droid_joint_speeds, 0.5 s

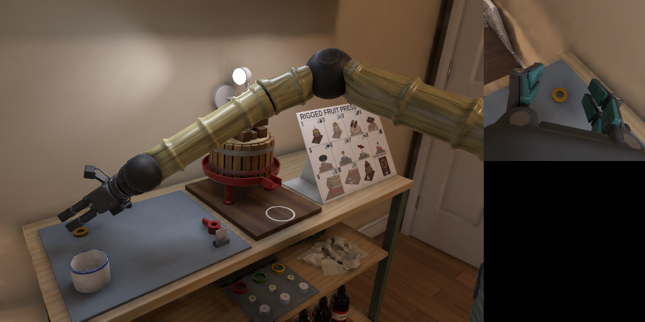R joints 106 5 53 75 50 30 86, 1009 180 816, 75 32 -58, 40 -92 0, 80. Torso joints 497. Camera 227 542 1274, 56 -74 -37, -79 -62 3

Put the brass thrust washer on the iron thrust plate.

[-0.12, -0.04, 0.00, -0.12, -0.08, -0.03, 0.02, 0.54, 0.000]
